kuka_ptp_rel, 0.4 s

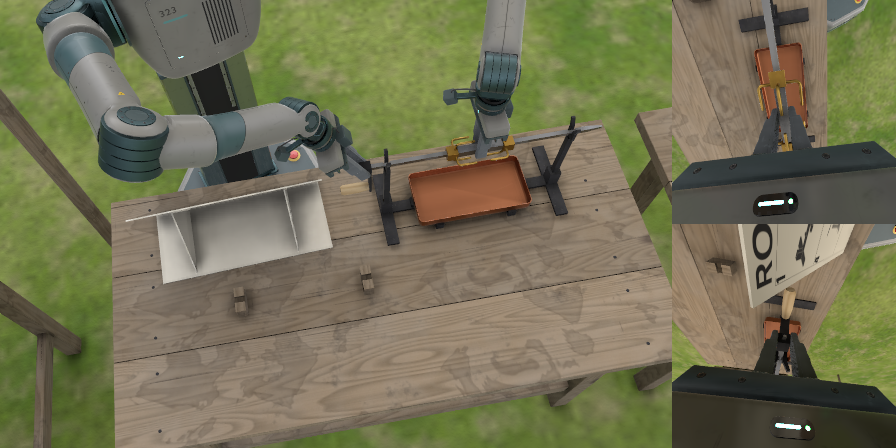R joints 109 1 -119 112 -107 36 50, 488 185 218, 15 44 -88, -95 31 -1, 22. L joints 103 64 -111 103 -87 80 -70, 570 437 219, 0 0 -100, -95 31 0, 18. Torso joints 787. Base. Camera 1164 -158 1492, -41 16 -90, 46 88 -5

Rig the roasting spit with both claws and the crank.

R: PTP_REL {A1 0.11, A2 -0.11, A3 -0.13, A4 -0.37, A5 1.05, A6 -0.10, A7 -0.88}
R: GRIP(47.7)
L: PTP_REL {A1 -0.28, A2 -0.10, A3 -0.02, A4 -0.43, A5 0.05, A6 -0.17, A7 -0.31}
L: GRIP(28.7)
